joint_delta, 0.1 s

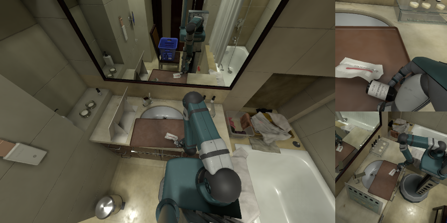R joints -19 77 133 -61 57, 343 136 806, -4 52 -85, 86 -42 -29, 21, tips 15 23 124, 16 74 125, 6 45 63. Torso joints 813. Base. Head 8 55. Camera 11 183 1754, 57 8 -82, 14 -99 0

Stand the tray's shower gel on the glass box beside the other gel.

R500465529507494501t500498500i499500501m500500502 B500500500 E500500
